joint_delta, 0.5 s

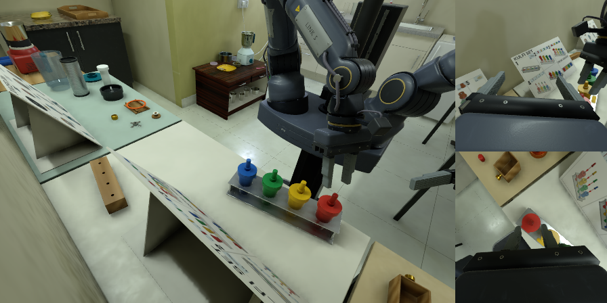R joints -33 49 21 96 -42 38 20, 395 180 970, 19 31 -93, 86 -51 0, 42. L joints 51 16 -2 120 83 76 8, 435 341 1078, 82 -57 -7, -56 -75 -35, 110. Torso joints 533. Base. Camera 830 218 1329, -58 -50 -64, -68 73 5

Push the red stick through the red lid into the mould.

R540372534612539514481525 L500501500499500500501500
